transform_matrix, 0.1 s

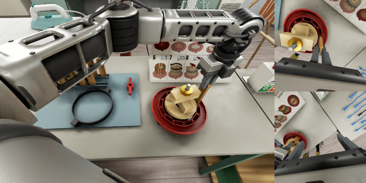R 561 -273 301, 0 0 -100, 0 -100 0, 110. L 500 -53 163, 0 0 -100, 67 -74 0, 11. Base. Head 26 52. Camera 108 33 522, 56 27 -78, 43 -90 0
right matrix: 1.000 0.000 0.000 0.561 0.000 -1.000 0.001 -0.273 0.000 -0.001 -1.000 0.301; gripper: 0.110
left matrix: 0.739 0.674 0.000 0.500 0.674 -0.739 0.001 -0.053 0.001 -0.001 -1.000 0.163; gripper: 0.011
base: 0.000 0.000 0.000
head: 0.449 0.901

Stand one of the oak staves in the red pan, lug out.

left matrix: 0.739 0.673 0.000 0.500 0.673 -0.739 0.001 -0.053 0.001 -0.001 -1.000 0.157; gripper: 0.000
